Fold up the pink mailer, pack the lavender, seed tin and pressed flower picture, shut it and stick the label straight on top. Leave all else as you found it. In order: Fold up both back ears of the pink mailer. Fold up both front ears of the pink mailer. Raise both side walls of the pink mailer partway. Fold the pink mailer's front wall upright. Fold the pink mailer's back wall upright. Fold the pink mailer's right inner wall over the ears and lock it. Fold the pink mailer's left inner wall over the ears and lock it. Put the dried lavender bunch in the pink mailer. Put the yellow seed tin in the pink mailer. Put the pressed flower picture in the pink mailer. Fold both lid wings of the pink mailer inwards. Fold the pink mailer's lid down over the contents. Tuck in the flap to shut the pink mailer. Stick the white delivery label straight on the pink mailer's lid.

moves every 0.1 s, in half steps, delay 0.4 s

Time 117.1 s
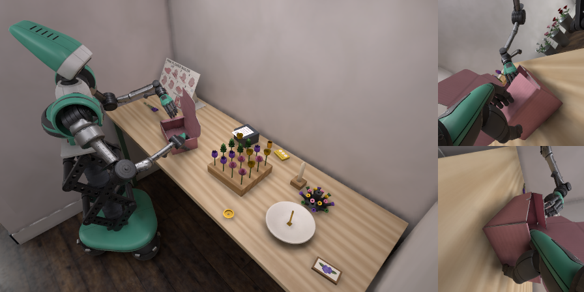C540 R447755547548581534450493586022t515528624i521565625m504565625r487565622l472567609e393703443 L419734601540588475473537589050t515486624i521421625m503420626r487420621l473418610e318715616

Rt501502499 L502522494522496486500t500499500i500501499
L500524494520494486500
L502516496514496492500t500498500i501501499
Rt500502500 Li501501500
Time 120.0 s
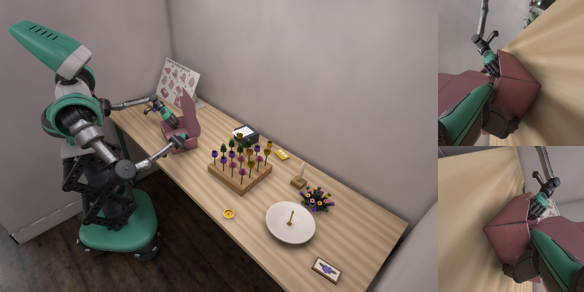C540 R447755547548581533450494587021t515529625i521565625m504565625r487565622l472567609e393703443 L422753599557582503470517594023t515470623i521430625m504433625r487435621l472433610e310722608

L504514502506502502500t502485495m501509497
L504514500508502502500t502483495i499508498m501508498r500503499l500501500
Rt500502500 Lt503482494i500508498m501509498l500502500
Lt503481494i500508498r500503499
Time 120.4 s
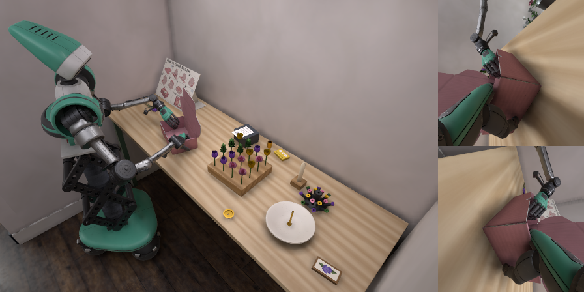C540 R447755547548581533450494587022t515528624i521565625m504565625r487565622l472567609e393703443 L422753599556583504469516594019t515468623i521433624m504436625r487437622l473437610e310721608

Lt503480493i500508498m500508498l500502500
Lt504478492i500509498m500509497l500502500
Lt504477491
Lt504476490i500509497
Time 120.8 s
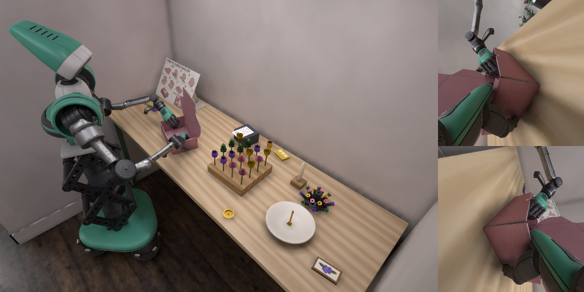C540 R447755547548581534450494586022t515528624i521565625m504565625r487565622l472567609e393703443 L422753600554584508469511594014t514467623i521437624m504439625r487440621l473438610e310721609

Lt504475490r501502500
L504510498t505474489i499509497m500509497
Lt505473488
Li499510496m501509496r500503499
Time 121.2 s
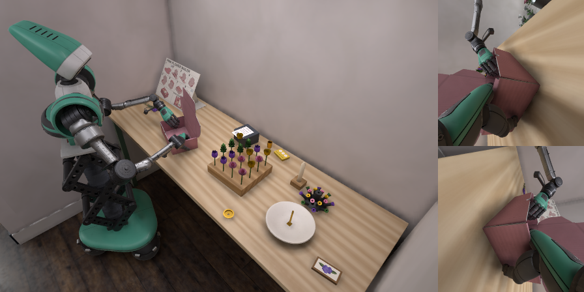C540 R447755547548581534450494586022t515528624i521565625m504565625r487565622l472567609e393703443 L422753600554584508469511594012t514466623i521439624m504441625r487441621l473441610e310721609

L504512498500502496500t505471487
L504512498502502494500i500511496m501509496
L504512500502504494500t505470486m500509496r500503499
Rt500503500 L506514500502504494500t505469485m500510496
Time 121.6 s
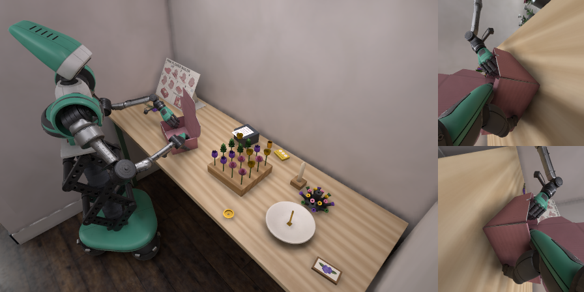C540 R447755547548581534450494586022t515528624i521565625m504565625r487565622l472567609e393703443 L422753600554584508469511594011t515466623i521439624m503441625r488442621l473441610e310721609

L506514500502504492500t505468484i499511495
hold
L506514500502504492500t505467483i499512495m500510495r500503499
Lt505466482
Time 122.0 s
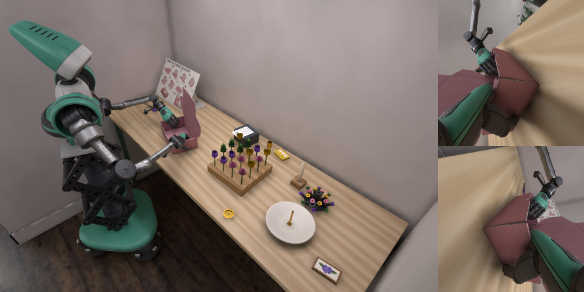C540 R447755547548581534450494586022t515528624i521565625m504565625r487565622l472567609e393703443 L422753600555583510469509595009t515465623i521440624m504442625r488442621l473441610e310721609

Lt505465481
Lr501503499
hold
L506516500t504470485i500509497m501508496
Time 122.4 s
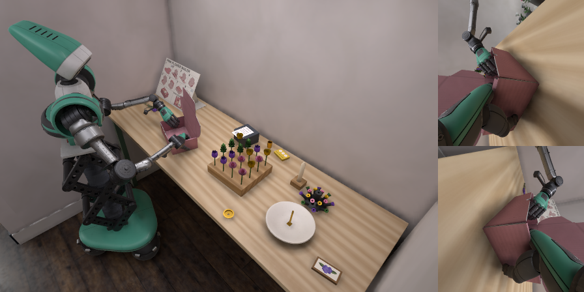C540 R447755547548581533450494586022t515528625i521565625m504565625r487565622l472567609e393703443 L423753600556582511469508595007t516464622i521441623m504443625r487443621l473441610e310721609

L506518500t503475489i500506498m501507497r500502500
Rt500502499 L504520500500504492500t502479492m501506497
L504524500502504494500t501482493i499505498
L504526502t501484494i499503499m501505498
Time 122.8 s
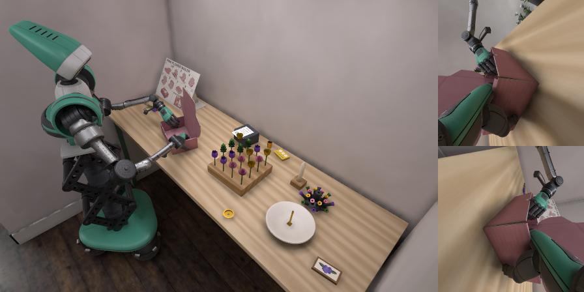C540 R447755547548581533450494586022t515528625i521565625m504565625r487565622l472567609e393703443 L423753600555583512469507595007t516464622i521442623m503443625r488444621l473441610e310721609

L504530502502504494500t501485495m501504498r500501500
L504532502502504494500t501487495i500502499
Lt501488496i500501500
L504532502502504494500m500503499r500499500
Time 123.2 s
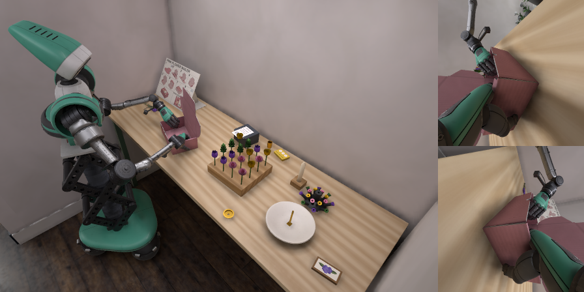C540 R447755547548581533450494587022t515528624i521565625m504565625r487565622l472567609e393703443 L423753600555582512469506595007t516464622i521442623m504443625r488444621l473441610e310721609

Lt501489497
L504530500
Lm500502499r500501500
Li500499500
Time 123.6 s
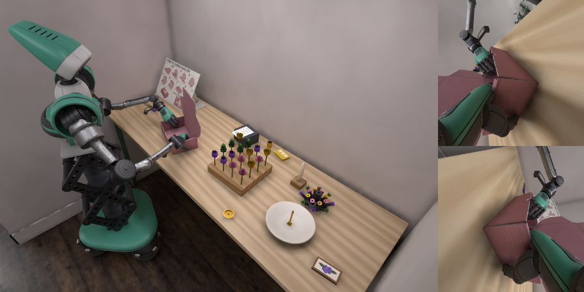C540 R447755547548581533450494587022t515528624i521565625m504565625r487565622l472567609e393703443 L423753600555583513469505595006t516464622i521442623m505444624r488444621l473441610e310721609

Lt501490497
hold
Lr500499500
hold
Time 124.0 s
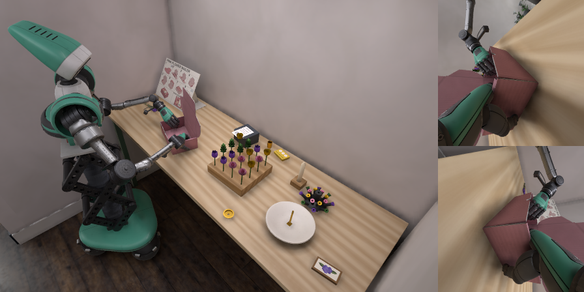C540 R447755547548581533450494587022t515528624i521565625m504565625r487565622l472567609e393703443 L423753600555583514469505595006t516464623i521443623m504445624r488444621l473441610e310721609

hold
hold
Lr500501500
hold
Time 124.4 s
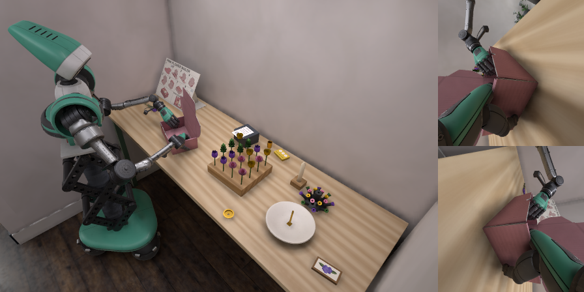C540 R447755547548581533450494586022t515528624i521565625m504565625r487565622l472567609e393703443 L423754600555582514469505595007t516465623i521442623m504445624r488444621l473441610e310721609

hold
L504524502496504492500
L502522504490504490500t501491497m500501499r500499500
L502518504488504490500i500499500
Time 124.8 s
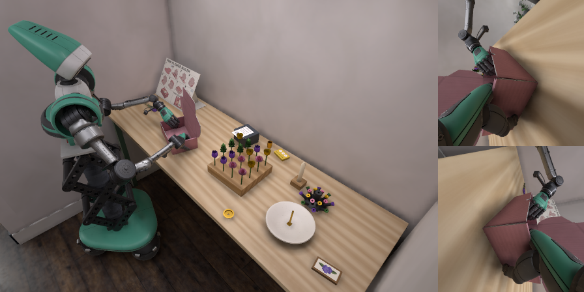C540 R447755547548581533450494586022t515528624i521565625m504565625r487565622l472567609e393703443 L423754600555582514469505595007t515465623i521442623m504445624r488444621l473441610e310721609

L502518504490506490500t501492498
L502520504m500501500
L502524504500506494500
Rt500502500 L502526504504506496500i500499500
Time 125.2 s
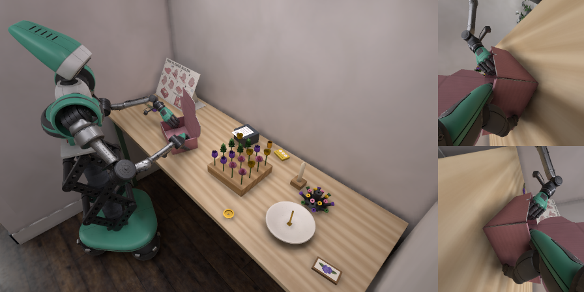C540 R447755547548581533450494587022t515528624i521565625m504565625r487565622l472567609e393703443 L423753600556582511468509594008t515466623i521442623m504445624r488444621l473441610e310721609

L502530504504506498500t501491498
L502532504504506498500
L502536504504506498500
hold
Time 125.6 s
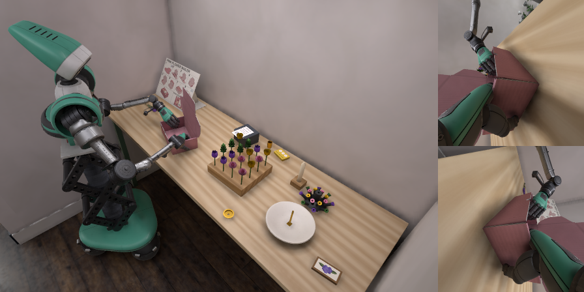C540 R447755547548581533450494587022t515528624i521565625m504565625r487565622l472567609e393703443 L423753600557581511468510594009t516467623i521441623m504445624r488444621l473441610e309721609

L502534502502506496500t501493498
hold
hold
L502532504498504492500t501495498
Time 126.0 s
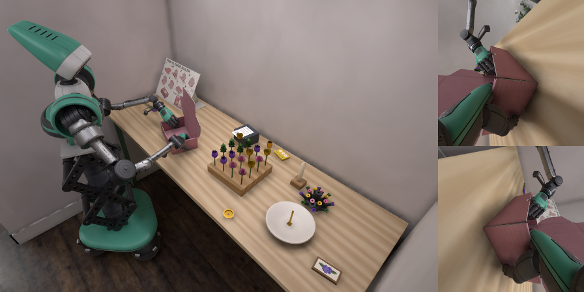C540 R447755547548581533450494587022t515528625i521565625m504565625r487565622l472567609e393703443 L423754600555582513468506595008t515466623i521440623m504445624r488444621l473441610e310721609

L502528504496504492500t500498499
L502526504494504490500t500501500m500499500l500499500
L502524504494506490500i500498500m500498500r500498500l500498500
L502526504498506492500t500501500i500497500m500497500r500497500l500497500
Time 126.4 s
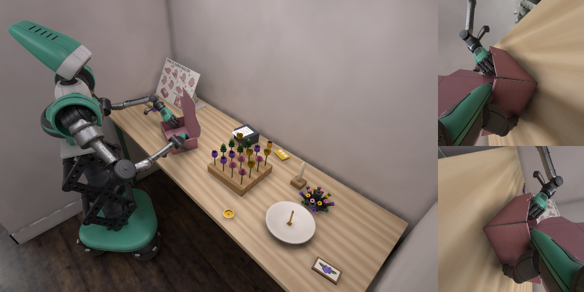C540 R447755547548581533450494587022t515528625i521565625m504565625r487565622l472567609e393703443 L423754600555583513469506595008t515466623i521440623m504445624r488444621l473441610e310721609

L502528506504504494500i500498500
L502530506506504496500i500501500
L502532506506504496500i500503500
L502534504506504496500i500503500
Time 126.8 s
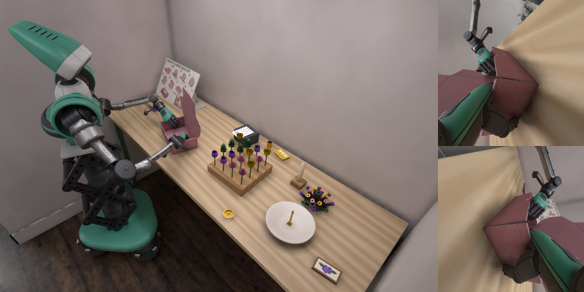C540 R447755547548581533450494587022t515528625i521565625m504565625r487565622l472567609e393703443 L423754600557582509469511595013t515469623i521439623m504444624r488443621l473439610e310721609

L502534504506504496500t501499500
L502534504
hold
L502532504504502494500
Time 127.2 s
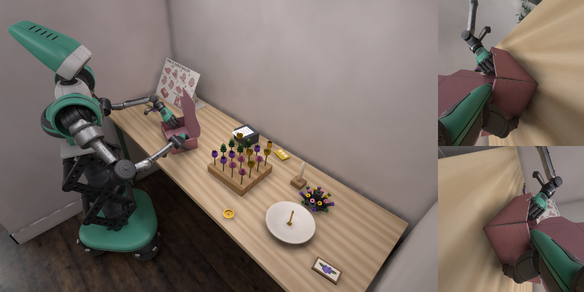C540 R447755547548581533450494587022t515528625i521565625m504565625r487565622l472567609e393703443 L423754600556582511469508595014t515469623i521440623m504442624r488441621l473438610e310721609

hold
hold
L502532504500502492500
L502532504496502490500
L502530504496502490500
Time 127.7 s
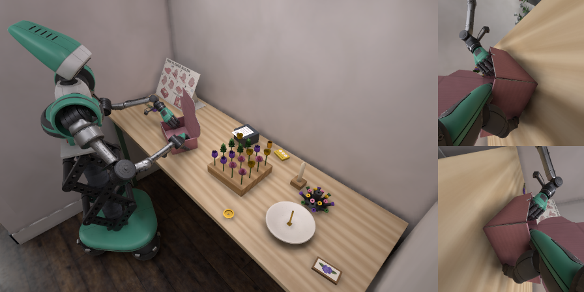C540 R447755547548581533450494587022t515528625i521565625m504565625r487565622l472567609e393703443 L423754600555583512470506595013t515469623i521441623m504442624r488441621l473438610e311721609

L502530504496502490500
L502532504t500498499
L502534506502504494500t500497499
L502534506506504494500
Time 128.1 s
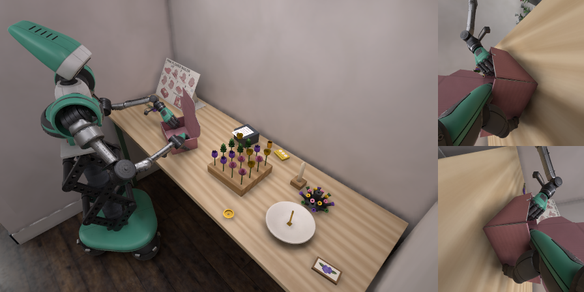C540 R447755547548581533450494587022t515528625i521565625m504565625r487565622l472567609e393703443 L423754600556582511470508595013t515470624i521441623m504442624r488441621l473438610e310721609

Rt499502499 L502536504506504494500t501496499
L502536504506504494500
L502538504506504496500
Lt500496499
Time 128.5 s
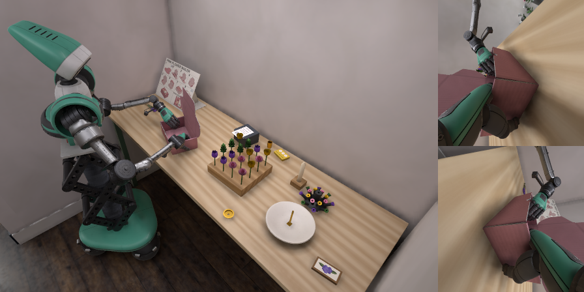C540 R447755547548581533450494587022t515528625i521565625m504565625r487565622l472567609e393703443 L423754599556582509469511595014t515470623i521441623m504442624r488441621l473438610e310721609

hold
hold
R502514500t500495500i500507501m500506501r501507500l500507500 L502528504t501502500i500494501m500492501r500493500l500493500
R504510502t500488499i500512500m500512500r501511500l500512500 L502520502t501510501i500486502m500484501r500483500l500486500
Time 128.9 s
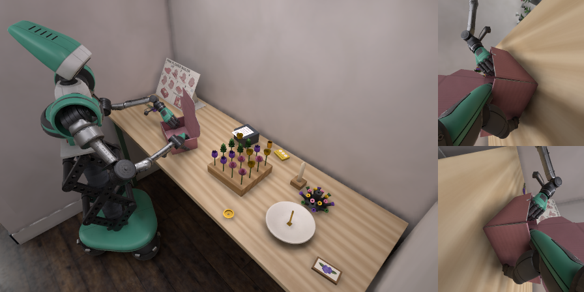C540 R447755547548581533450494587022t515528624i521565625m504565625r487565622l472567609e393703443 L423754600555583511469508595013t515470623i521441623m504442624r488441621l473438610e311721609

R504506502502496496500t500481499i500517500m500517500r501512500l500514500 L504510502t501519501i500481502m500479501r500479500l500485500
R504498502504496498500t500485500i500513500m500514500r500513500l500513500 L502498502502502492500t500520501i500481501m500483500l500484500
R504470500504498510500r500510500 L502470504492500500500t499513500m500488500r500489500e504498500
R504442496504500522500 L500438506482498510500l500493499e518490508
R500422492502502530500 L494418504476498518500t500501500l500496499e526484518
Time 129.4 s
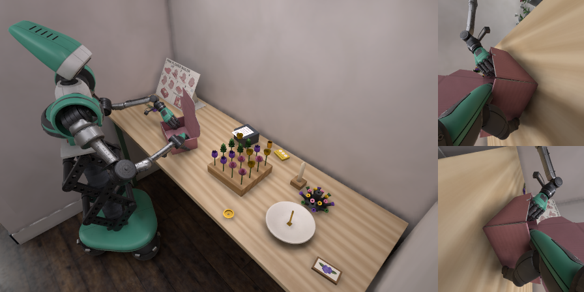C540 R447755547548581533450494586037t515521624i521573625m504573625r488573622l472576610e393703443 L423754599555583511470507595028t516474624i521432625m504431625r488430622l473428610e311721610

R492424486498504532500 L484420504478496522500e524482522
R486426482494508532500 L476428504482492524500l500499500
R482430476492510530500 L470432506484488526500
R482438468492514530500e510464474 L466438510486484526500
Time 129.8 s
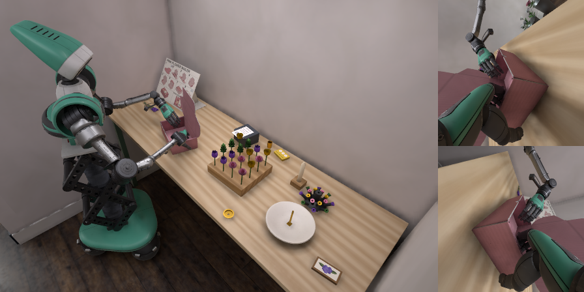C540 R447748547539585535450487586060t515509624i521584626m504585625r488585622l472587610e394701442 L423746600551586505469513594059t515491624i521416625m504416625r488416622l473415609e312720610

R489442460492518526500 L464442517486480522500
R497448454494524522500 L466450528488476516500
R507452450498528518500 L465456540490472512500
R513460446500532514500 L469460546490470508500
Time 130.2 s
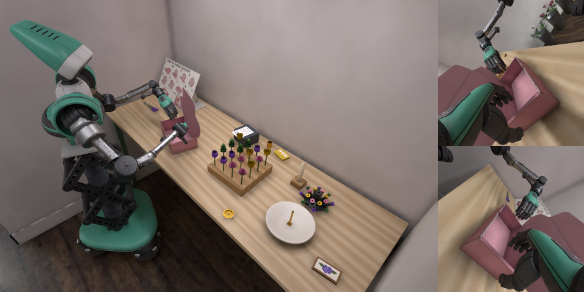C540 R444733542522593530459481589060t515509624i521584626m504585625r488585622l472587610e398695440 L417732601535593496460519590060t515491624i521416625m504416625r488415622l473413609e316717615

R517464448500530510500 L471464546492470506500
R510478466500520506500 L482478530494482504500
L494492514498492502500
hold
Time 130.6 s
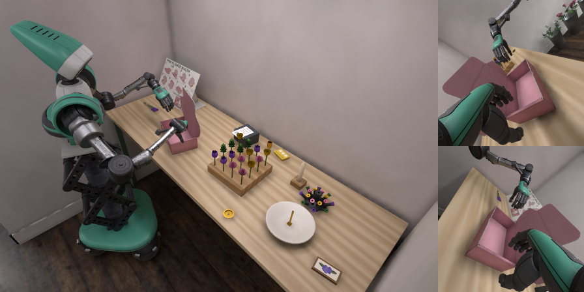C540 R444723532512596524479479595060t515509624i521584626m504585625r488585622l472587610e397687432 L410722607526596493443521580060t515491624i521416625m504416625r488415622l473413609e313715618

R502502500
L498502502500498500500t500498500i500501500m500502500r500502500l500502500
L486504518500486502500t500495500i500502500m500501500
L473508536498472504500t500498500i500501500m500502500
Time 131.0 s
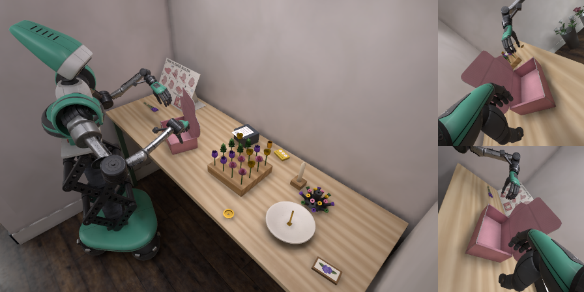C540 R445719526511597523491478597060t515509624i521584626m504585625r488585622l472587610e394682426 L407718613525597493434522572060t515491624i521416625m504416625r488415622l473413609e309715620

L465510546496462506500
L465510548496460506500e458510485
L467510548496460506500e462508483
L467510546496460506500t500501500e464508485
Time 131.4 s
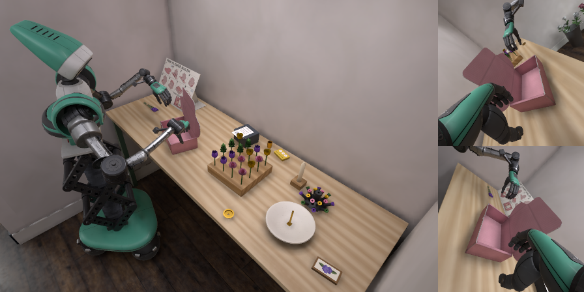C540 R446719526511597523491478597060t515509624i521584626m504585625r488585622l472587610e394682426 L405718615524597494429521567056t515488624i521417625m504417625r488417622l473415609e308715620

L467510548498462508500e466506488
L465510548498462508500
L467510548498462506500
L467510548496460506500
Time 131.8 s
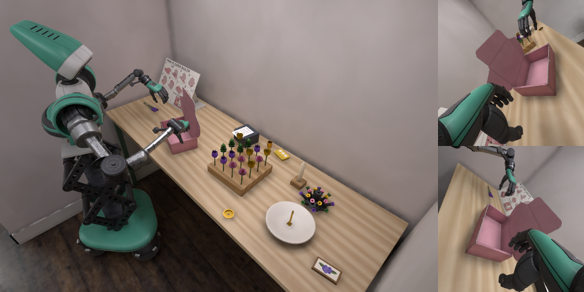C540 R446719526511597523491478597060t515509624i521584626m504585625r488585622l472587610e394682426 L398721625521598497412520544056t515488624i521418625m504418625r488417622l473415609e299716618

L467510548496460506500
L467508548498460506500
L465508548498462506500
L465508548498462506500
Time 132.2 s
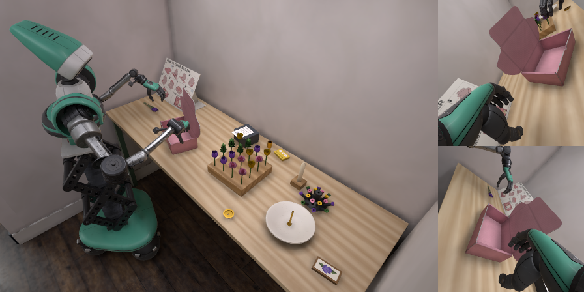C540 R446719526511597523491478597060t515509624i521584626m504585625r488585622l472587610e394682426 L391723635517599501403516518056t515489624i521418625m504418625r488417622l473415609e293717615

L467508548498462508500
L467506548496460508500
L467504550496460506500
L467506548498460506500
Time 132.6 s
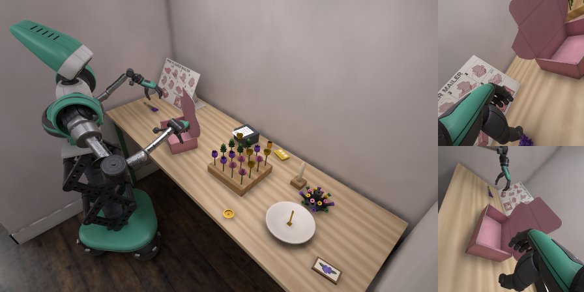C540 R446719526511597523491478597060t515509624i521584626m504585625r488585622l472587610e394682426 L384725645512599502401512490056t515489624i521418625m504418625r488417622l473415609e288718612

L467506548498462506500
L467508548498462506500
L467514550498462506500
L467528548496462508500
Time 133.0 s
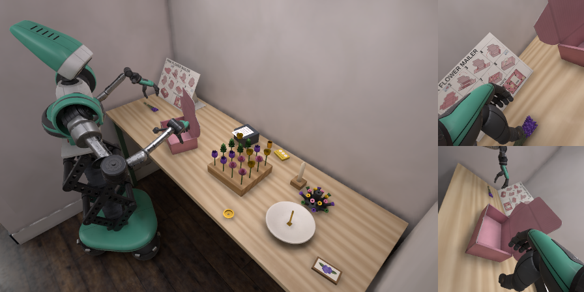C540 R446719526511597523491478597060t515509624i521584626m504585625r488585622l472587610e394682426 L378726655507600502407507463056t515489624i521418625m504418625r488417622l473415609e287719611

L475560536498472506500
L486584522500482504500
L494566508
L498526502
